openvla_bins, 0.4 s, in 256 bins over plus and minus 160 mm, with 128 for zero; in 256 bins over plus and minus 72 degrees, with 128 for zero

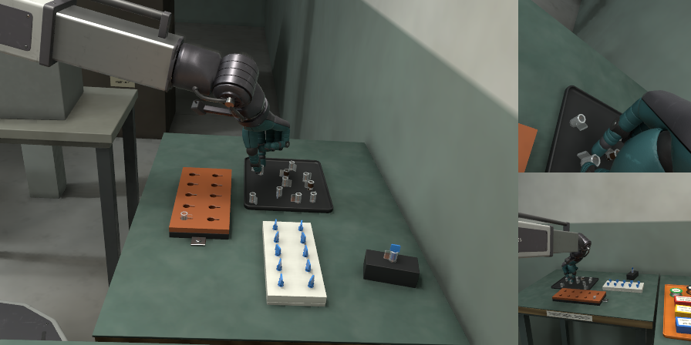R 8 -16 1001, 10 91 41, 37 -41 83, 0, tips 22 36 122, 21 59 122, 6 29 74, -8 26 66, -19 29 67. Base. Camera 495, 7 -88 -46

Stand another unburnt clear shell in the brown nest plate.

122 120 108 127 151 142 0 128 128 128 128 128 128 128 128 128 128 128 128 128 128 128 128 128 128
